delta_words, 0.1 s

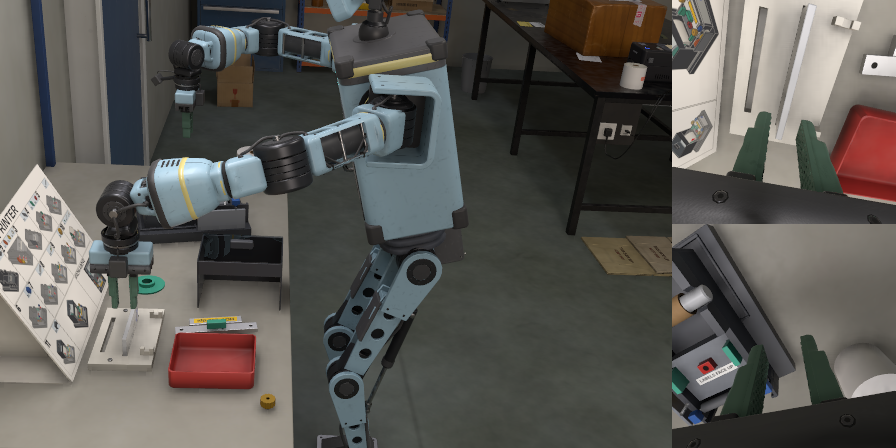R -350 758 2074, 0 100 0, -1 0 100, 30. L -352 847 1338, 1 100 0, 100 -1 6, 24. Base. Camera 959, 3 44 90, 100 -7 0

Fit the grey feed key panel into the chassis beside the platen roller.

R right 0 L right 2 down 18 B500500500
